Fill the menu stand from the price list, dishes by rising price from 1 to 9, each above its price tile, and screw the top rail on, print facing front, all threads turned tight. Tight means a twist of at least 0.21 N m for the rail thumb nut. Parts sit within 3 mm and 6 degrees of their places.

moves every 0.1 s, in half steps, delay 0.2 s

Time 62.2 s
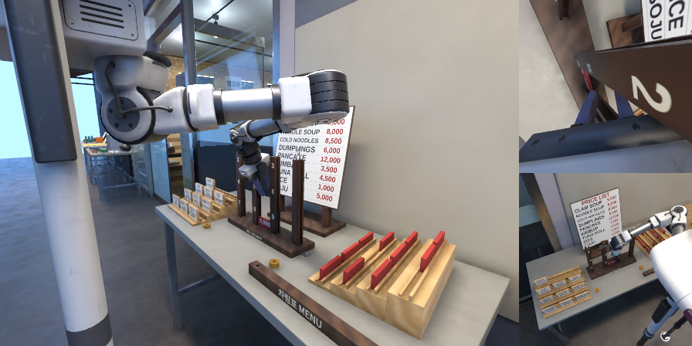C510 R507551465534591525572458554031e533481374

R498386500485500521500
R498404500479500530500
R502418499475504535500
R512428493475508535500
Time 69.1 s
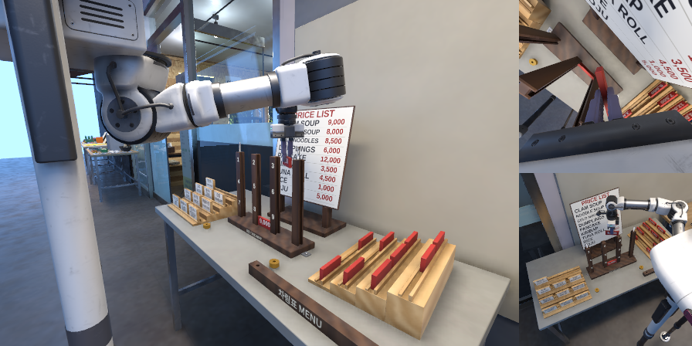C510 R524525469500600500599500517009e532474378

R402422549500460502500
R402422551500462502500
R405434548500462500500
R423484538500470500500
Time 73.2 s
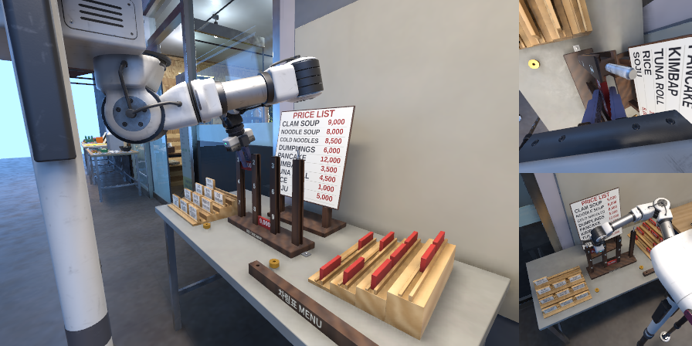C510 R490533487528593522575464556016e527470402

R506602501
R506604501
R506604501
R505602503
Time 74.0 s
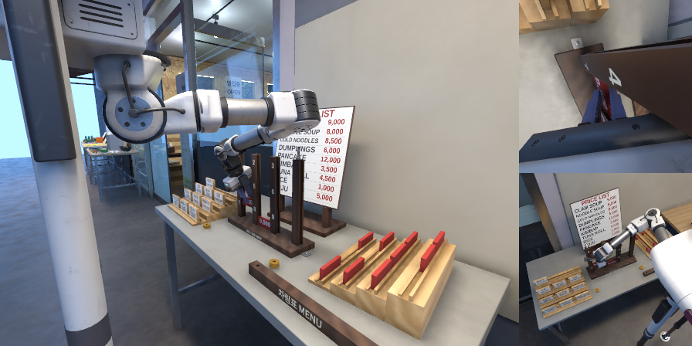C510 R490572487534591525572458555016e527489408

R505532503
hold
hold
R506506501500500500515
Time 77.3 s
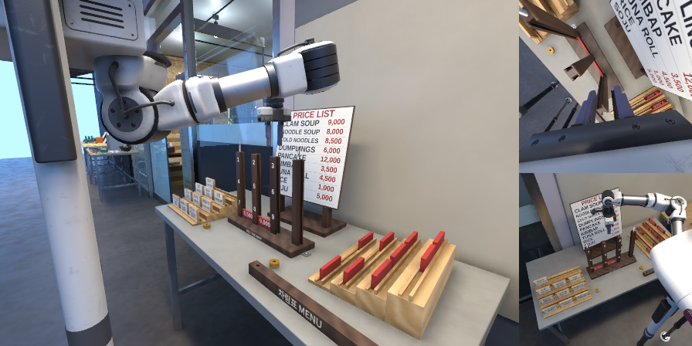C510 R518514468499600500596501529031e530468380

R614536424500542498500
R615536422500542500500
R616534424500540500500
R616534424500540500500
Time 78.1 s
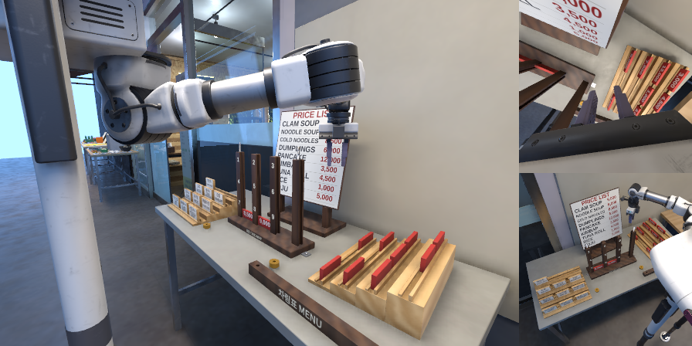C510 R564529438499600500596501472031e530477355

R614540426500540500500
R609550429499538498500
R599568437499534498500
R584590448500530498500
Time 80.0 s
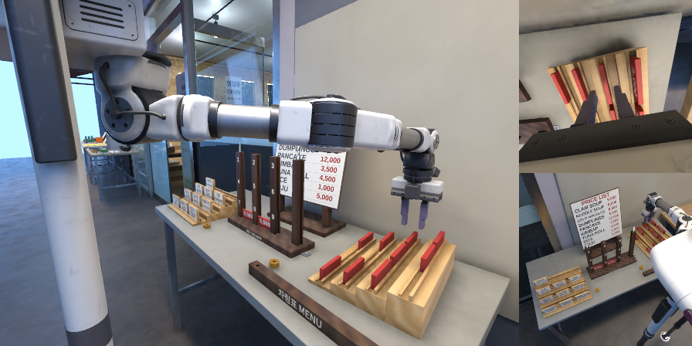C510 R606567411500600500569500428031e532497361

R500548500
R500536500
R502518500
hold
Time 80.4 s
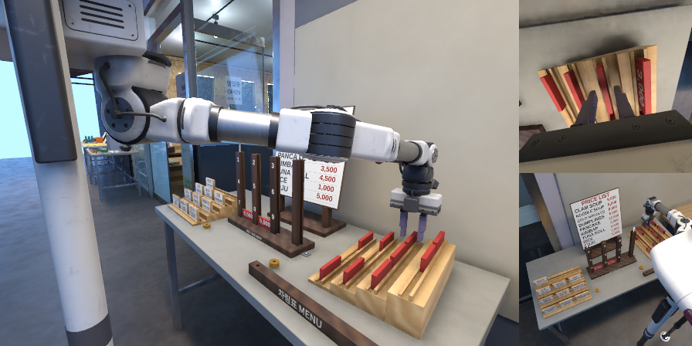C510 R606577410500600500569500428031e531501362

hold
hold
R498500500500502500469
hold
R500500500
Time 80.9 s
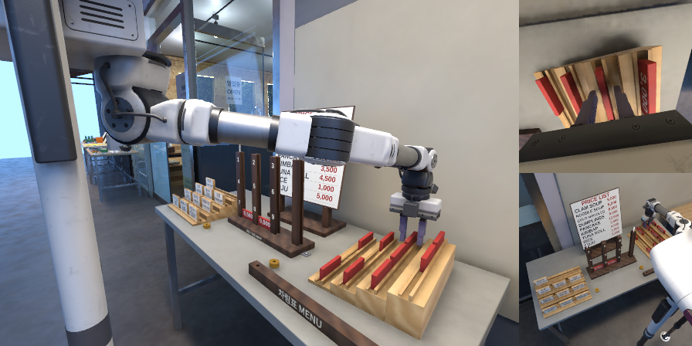C510 R606579410500600500569500428031e531502363

hold
hold
hold
hold
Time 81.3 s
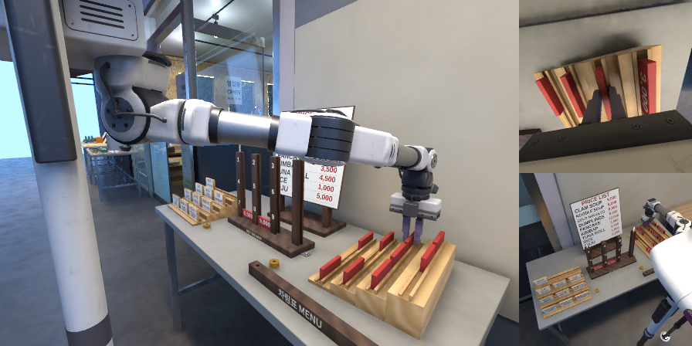C510 R606579410500600500568500427010e531502363

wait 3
R500484500
R496466501500498500500
R477438509500488500500
R453420518500476500500
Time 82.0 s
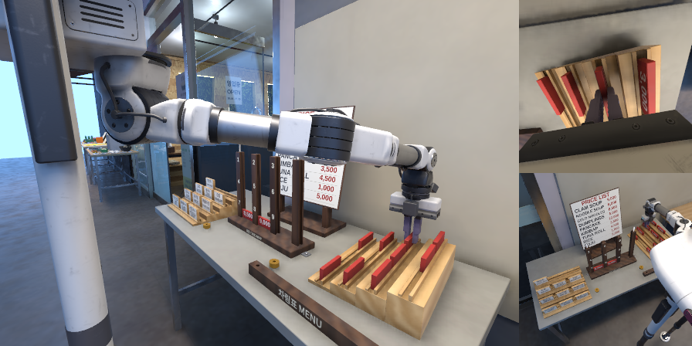C510 R606578410500600500569500427009e531502363

R428408528498464500500
R412408535500458502500e489454448
R405408539500454502500e488460454
R405410539500454502500e489456467
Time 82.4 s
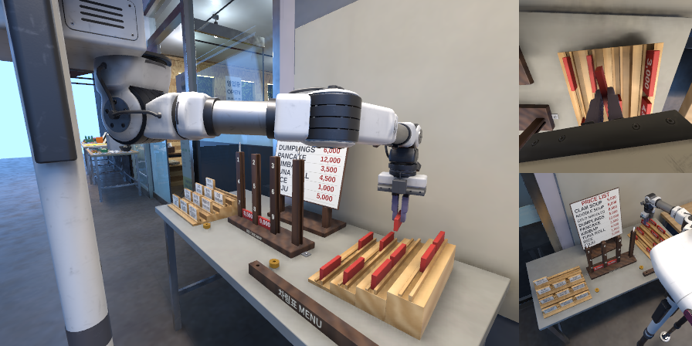C510 R598564413501600500578499438009e531494354

R405408539500452502500
R403410539500452502500
R403406539500452502500
R403408539500452502500
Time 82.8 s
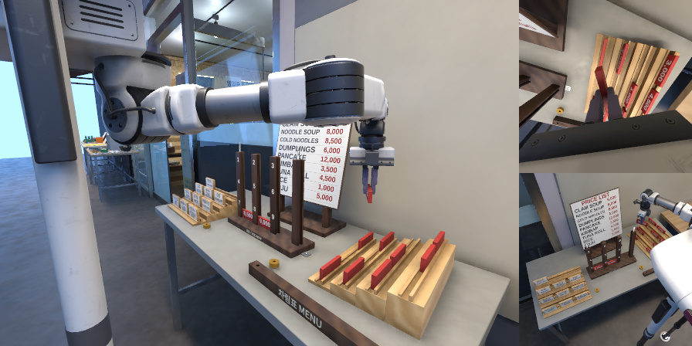C510 R577543422501600500595499470009e528485346

R404408541500452502500
R405410539500454502500
R403408539500454502500
R403408539500452502500
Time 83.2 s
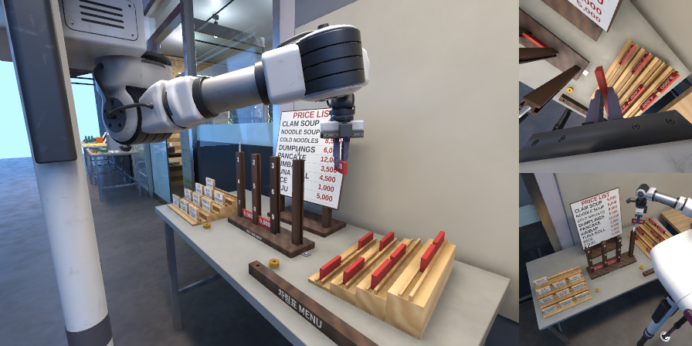C510 R558524429501600500600499502009e527475345

R402408541500452502500
R402412541500452502500
R400434542500450502500
R402470541500450502500
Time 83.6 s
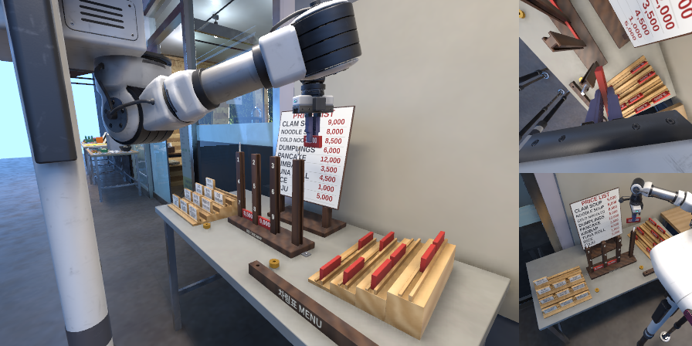C510 R539506436501600500594499534009e526466348

R432530529500466502500
R468578515500484502500
R493584504
R500558500500498500500
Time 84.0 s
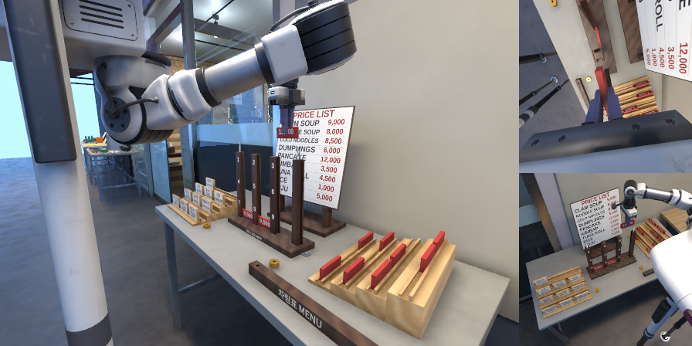C510 R523504443500600500581500559009e527463355

R500526498
hold
hold
hold
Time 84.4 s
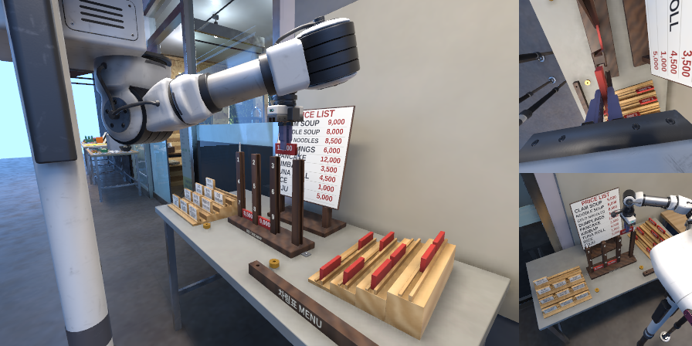C510 R522514443500600500580500560009e528469355

R500500500
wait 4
R502504500495500495500
R504508499490500491500
R502512500490500491500
R500516502493500494500
R497518503
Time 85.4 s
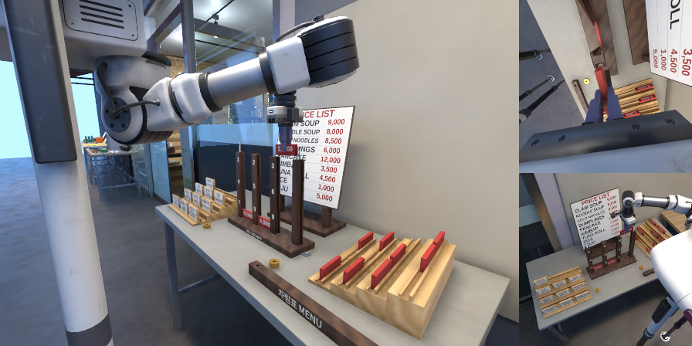C510 R522515443503600496580500560009e528467356

R497518503501500502500
R500524502509500506500
R502536499514500509500
R502542499510500509500e504544474
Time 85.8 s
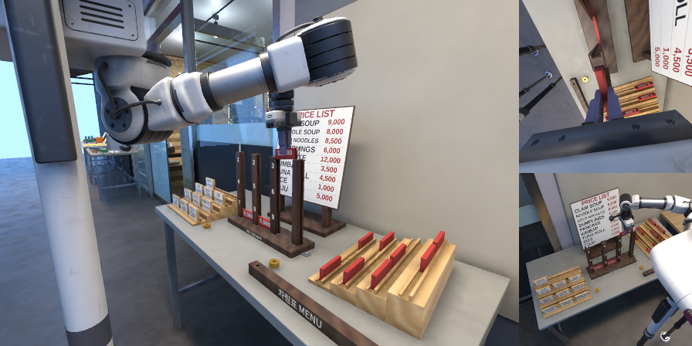C510 R522518443505600494580500560009e529468358

R502538499e504534491
R500524500
hold
hold
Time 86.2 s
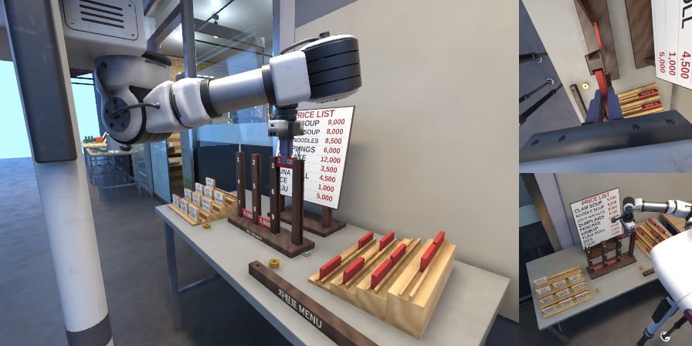C510 R522525443500600500580500560009e529475354

hold
hold
R500504500503500495509
R502508500507500489500
R502514500512500484500
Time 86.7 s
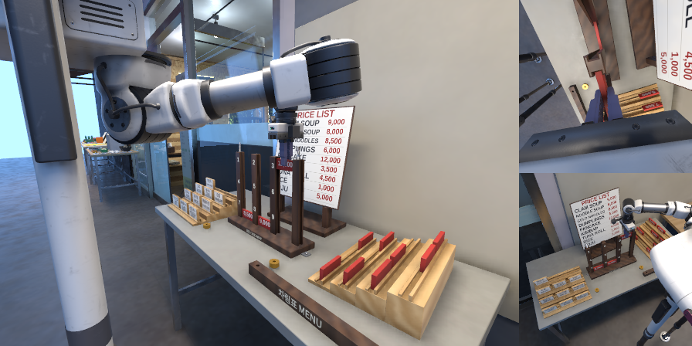C510 R522527443500600500580500560009e529476354

R503518503515500479500
R505524503520500474500
R505522503520500474509
R506520501520502474500
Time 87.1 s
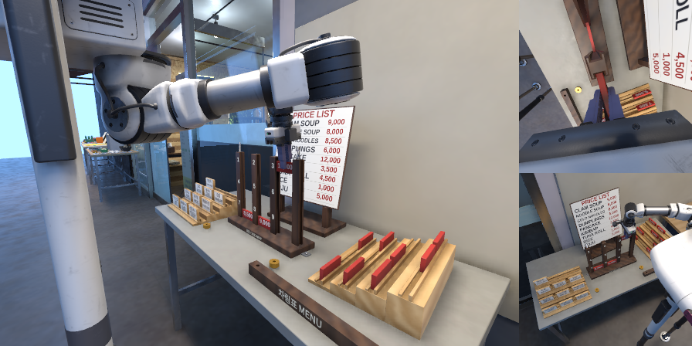C510 R522530443512599508579486560012e529476350

R505524503518500473509
R505540503515500479500
R505560503512500484509
R506582501509500490500
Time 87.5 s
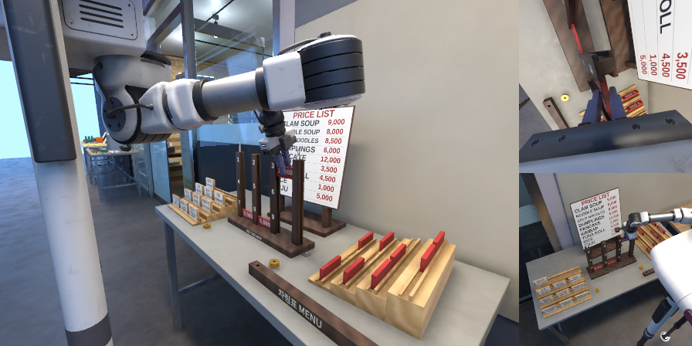C510 R523534444529593521575464556016e527478344

R506596501
R506602501
R506602501
R506602501e501560506
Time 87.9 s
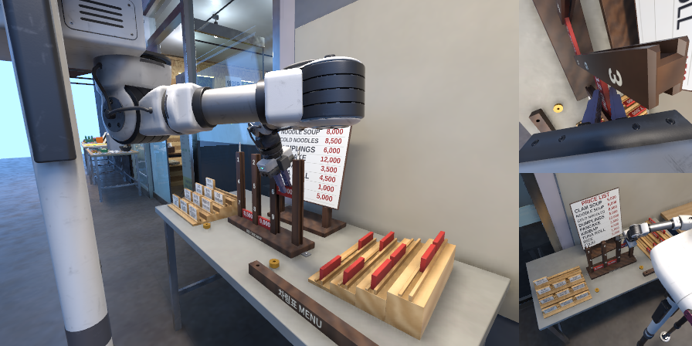C510 R523550444534591525573458554016e527486342

R506604501e498566508
R506604501
R506598501
R506582501
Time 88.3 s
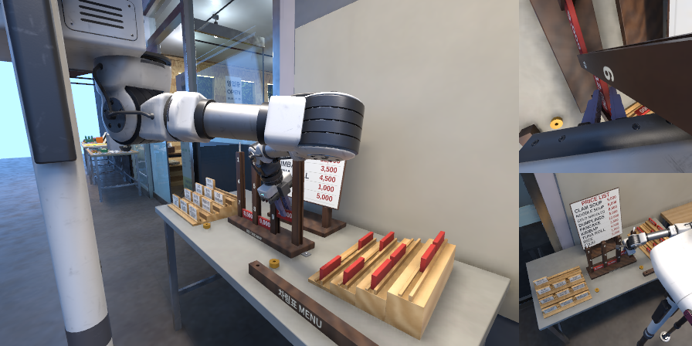C510 R523569444534591525573458554016e527497343

R506558501
R506532501
hold
hold
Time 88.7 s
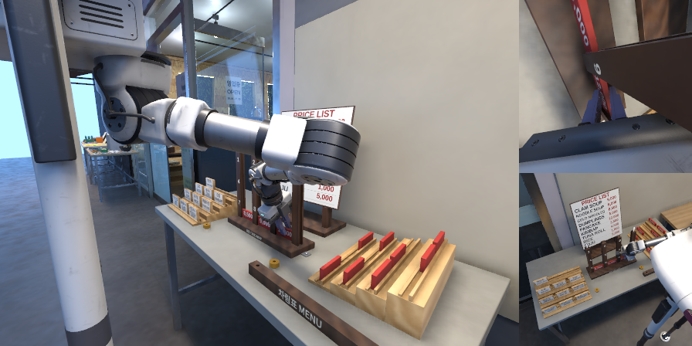C510 R523583444534591526572458554016e526506344

hold
R504506501498500500515
hold
hold
hold
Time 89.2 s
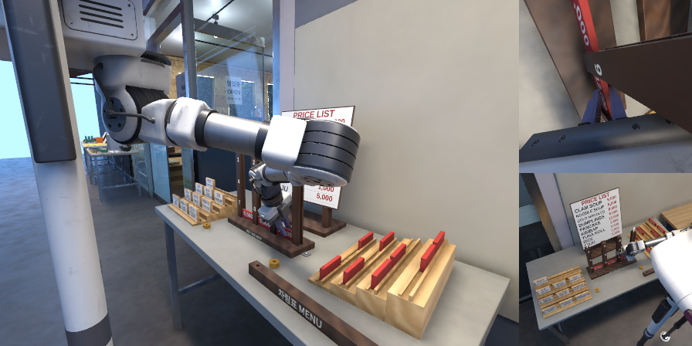C510 R523584444534591525572458555016e526507345

hold
hold
hold
hold
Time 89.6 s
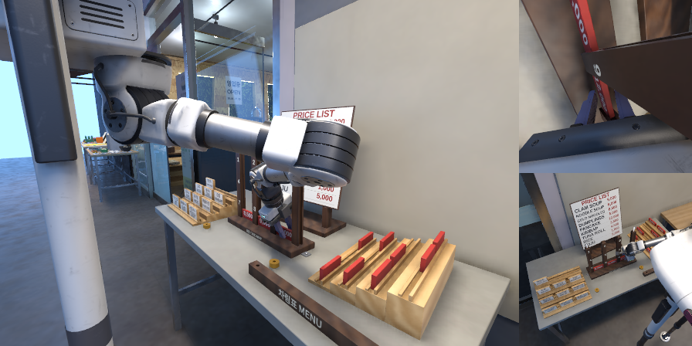C510 R523584444534591525572458555031e526507345

R500484500
R500462500
R500428500
R500398500
R500374502
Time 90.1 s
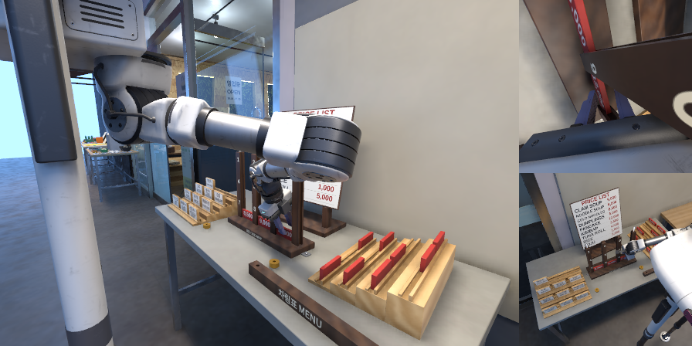C510 R523580444534591525572458555031e527505345

R500366502
R500362502
R500362502500502502500e496432491
R500362502497502505500e496436501
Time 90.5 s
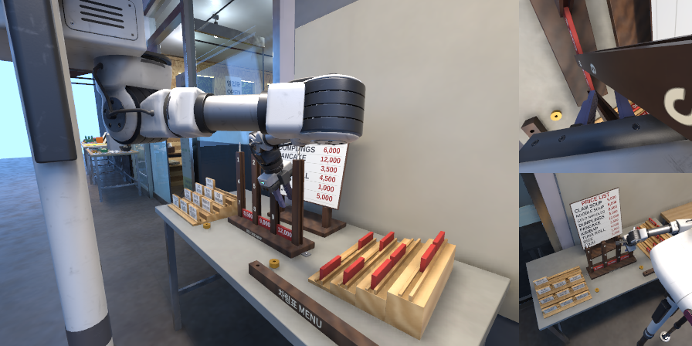C510 R523555444534591525572458555031e527491343

R500368502493500511500
R500384502485500521500
R496404499479500530500
R491416502473498535500
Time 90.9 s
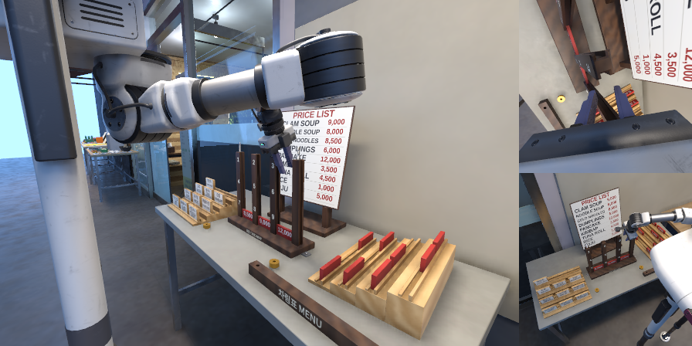C510 R523527444530593522574463556031e526477343

R480424508472492532500
R446444529472476522500
R411472547475460511500
R389500561480448499500
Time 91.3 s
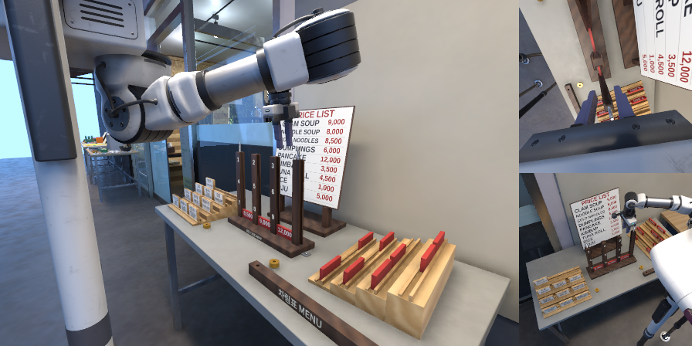C510 R521511444508600505577491563031e527467352

R387518564486446491500
R386526566491444488500
R386528568495444487500
R386528568495444487500
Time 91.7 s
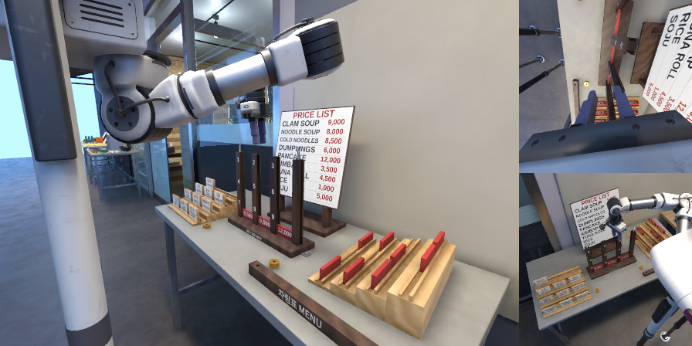C510 R499511456510599494551500586031e528461374

R386526568497444485500
R385526570499442485500
R385526570501442486500e446502627
R385526572501444486500e437504623
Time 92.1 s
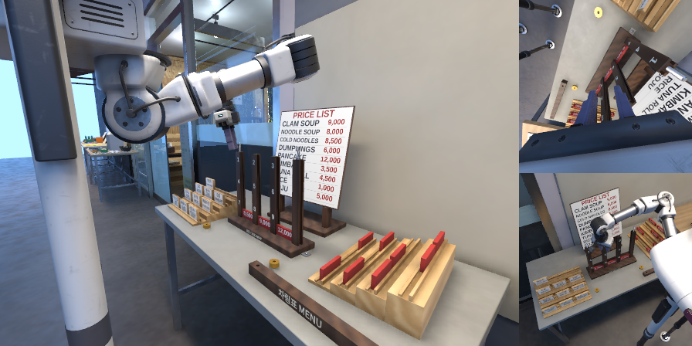C510 R476516470522597497514500599031e523458400

R385524572504444484500e428504617
R384524574506444485500
R382524573508442485500
R382524573507442487500
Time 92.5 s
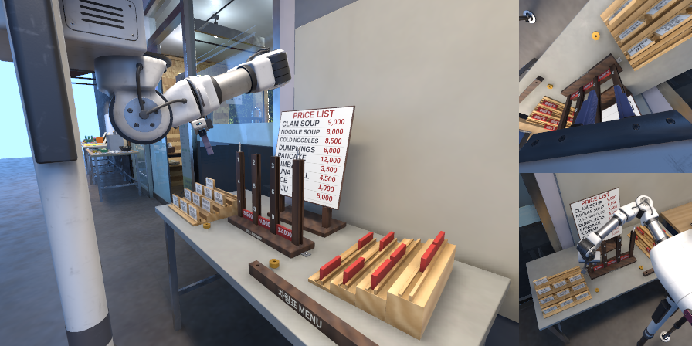C510 R456521482530595507479500598031e511458425

R382524573509444488500
R389524571511446490500
R396520566511450490500
R423514550510464494500
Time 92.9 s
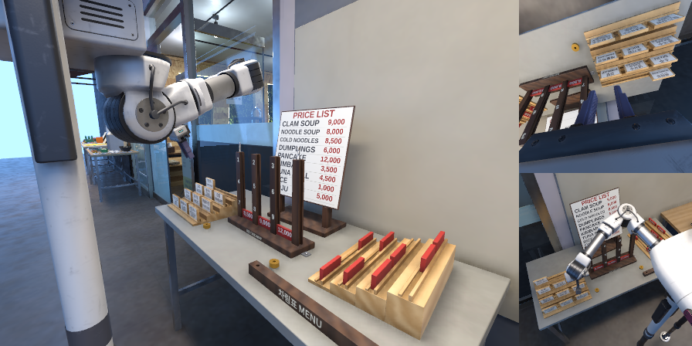C510 R429527498533591526439499579031e493460444

R449510533507476497500
R480506516
hold
R502500500500500500500
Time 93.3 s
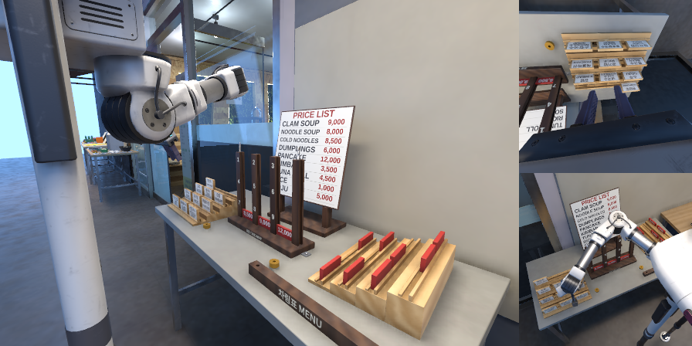C510 R414530507529588538422499562031e480462452

hold
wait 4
R505504505498508501500
R512512511497520503500
R524526522492542508500
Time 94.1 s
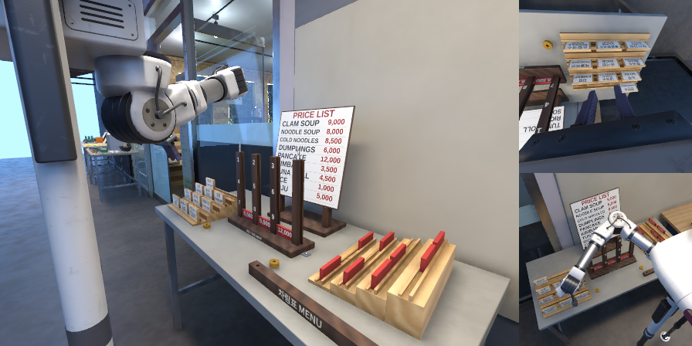C510 R414530507529588539422499562031e480462452

R534538532489560514500
R541546542488574518500
R543550545491580521500
R543552547493584523500
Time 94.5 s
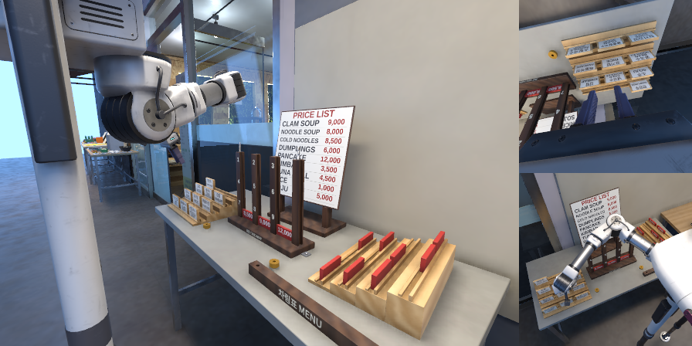C510 R418534511533591526440499580031e478466454

R543552547497584524500
R542552551500582525500
R541550553503582523500
R539550554507584524500
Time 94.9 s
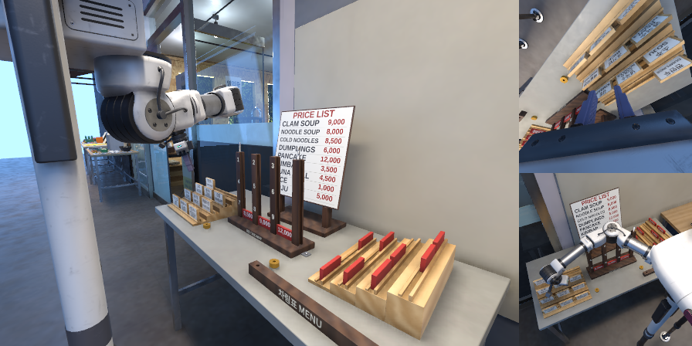C510 R426543519528596505486499599031e476477458

R537550554509582523500
R537546552512578519500
R534540549513570515500
R526530537512552511500
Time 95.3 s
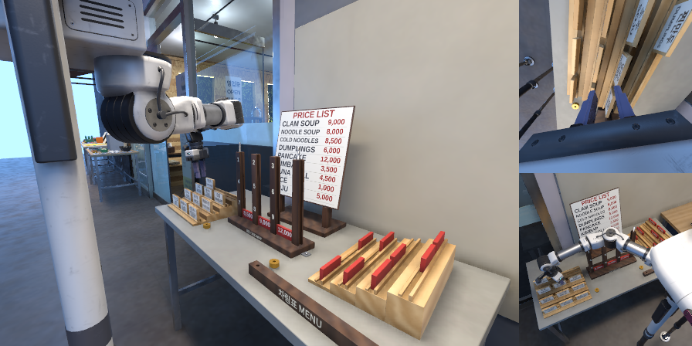C510 R434555531510599494550500587031e477487458

R517520524509532506500
R507508512503514503500
R501502504
hold
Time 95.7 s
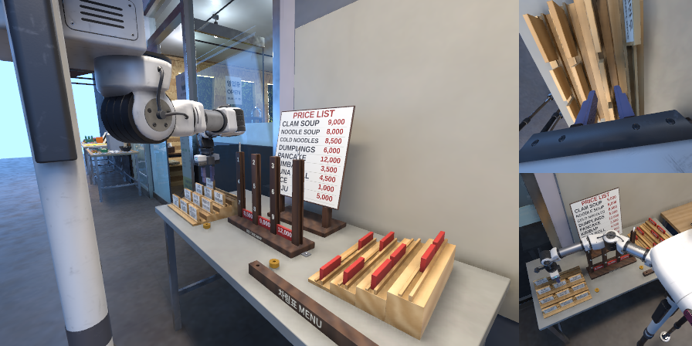C510 R440562538500600499579500562031e478492458

hold
hold
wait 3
R498510500
R497524497
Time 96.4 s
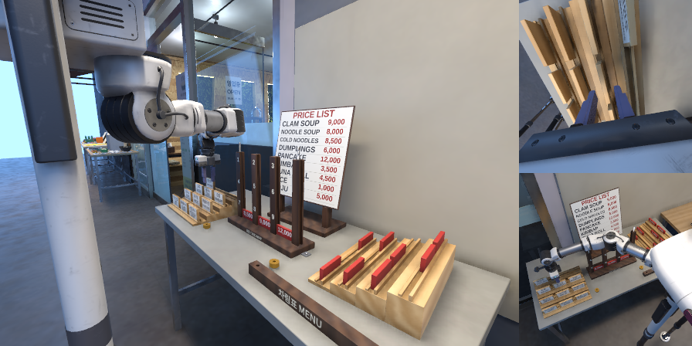C510 R440562539500600500580500560031e478492458

R497542497
R498552500
R498550500
R500536500
